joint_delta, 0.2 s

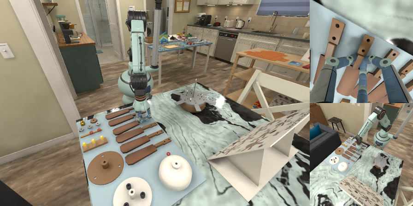R joints 25 35 97 5 41 -24, 465 -220 22, 1 0 -100, 100 -8 1, 8, tips 0 -20 145, 9 6 142, -1 6 144. Torso joints 281. Base. Camera 1032 -483 574, -70 43 -57, 53 85 0

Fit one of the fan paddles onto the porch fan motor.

R498476501498522503514t500528482i474485478m527479471
